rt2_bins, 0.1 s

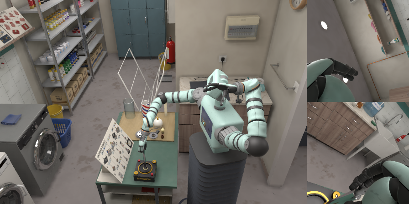R 483 -67 1108, -1 -2 -100, 66 75 -2, 17, tips 13 24 105, 20 54 105, 5 54 105. L 155 256 1711, 81 54 -21, -58 69 -44, 81, tips 13 10 103, 18 -89 104, 3 -90 105. Base. Camera 548 1127 2340, -11 -81 -57, -98 17 -6

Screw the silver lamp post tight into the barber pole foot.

0 128 128 128 128 128 169 202 128 128 128 128 128 128 128 128 128 128 128 128 128 128 128 0 128 128 128 128 128 128 128 128 128 128 128 128
